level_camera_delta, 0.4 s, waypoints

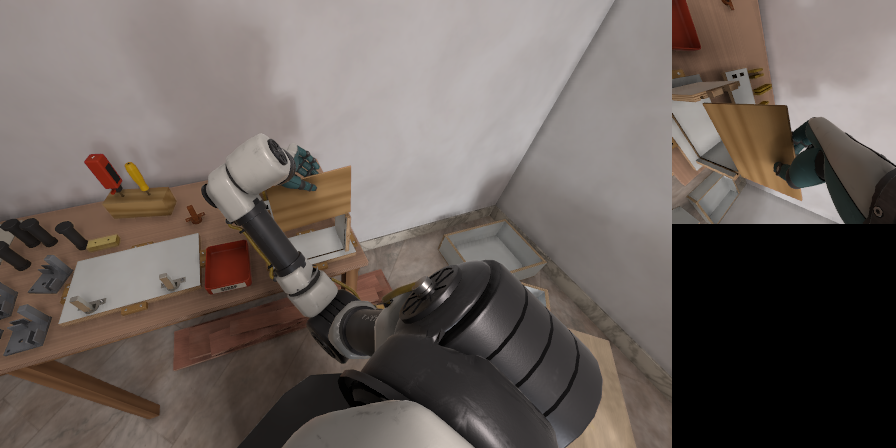R -59 424 499, 61 73 30, -51 7 86, 1, tips 15 38 124, 21 55 125, 4 53 125, -12 50 121, -27 51 109. Base. Head -49 48. Camera 723, 0 75 67, 100 0 0

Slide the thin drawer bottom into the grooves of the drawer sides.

R500489500500500500499t500504499i500498499m501500500r500500500l500501500 B500500500
